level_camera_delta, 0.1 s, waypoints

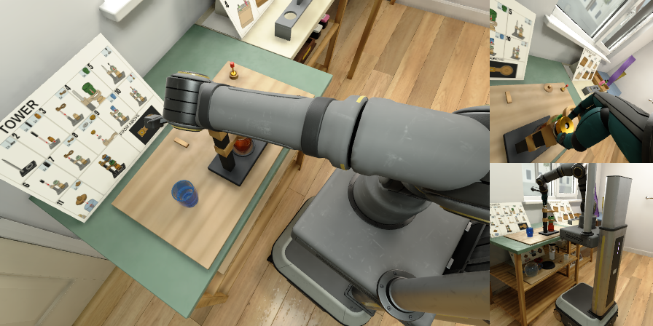R -96 461 328, -1 100 0, 9 0 100, 15, tips 12 20 104, 13 57 105, 6 38 53. Base. Camera 1486, -7 90 43, 100 8 0

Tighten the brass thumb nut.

R499501499500590499485t502512497i501489497m500500500 B500500500
